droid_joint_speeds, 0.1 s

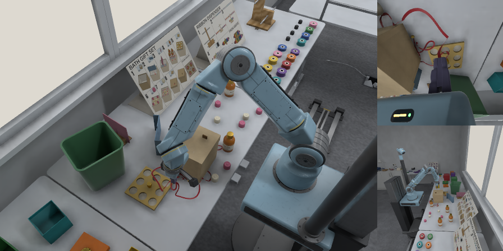R joints -7 43 44 113 -57 49 61, 427 290 160, 1 0 -100, -8 100 0, 0. Torso joints 582. Base. Camera 101 717 1093, 34 -55 -76, -85 -53 1

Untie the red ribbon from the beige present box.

[-0.27, 0.27, -0.41, 0.28, -0.42, -0.62, 0.76, 1.00, -0.008, 0.000, 0.000, 0.00]
